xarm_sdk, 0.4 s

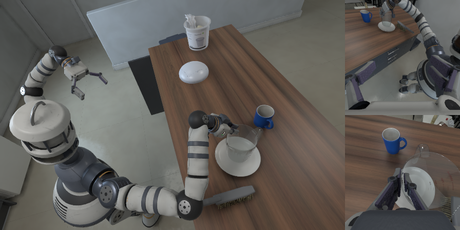R 465 -510 154, 53 -42 -74, -58 -82 5, 6. L 296 75 330, -12 -81 -58, -97 -2 23, 120. Camera 40 -602 826, 44 44 -78, 52 -83 -17
right.set_servo_cartesian([464.5, -510.4, 154.4, 176.2, -42.1, -32.7])
right.set_gripper_position(43)
left.set_servo_cartesian([296.2, 75.1, 330.4, 158.1, -51.4, -71.4])
left.set_gripper_position(850)

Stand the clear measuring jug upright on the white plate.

right.set_servo_cartesian([463.3, -509.9, 146.2, 175.9, -42.1, -32.5])
right.set_gripper_position(1)
left.set_servo_cartesian([296.2, 75.2, 330.5, 158.1, -51.5, -71.5])
